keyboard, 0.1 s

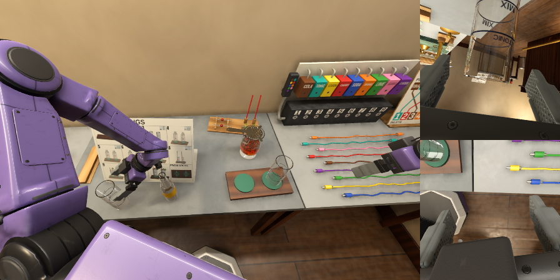R 472 418 236, -7 97 25, 97 0 26, 94. L -339 564 249, -75 57 -32, 40 1 -92, 94. Base. Head 20 51. Camera 1536, 0 78 63, 100 0 0

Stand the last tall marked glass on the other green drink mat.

L> a9 f8 s4
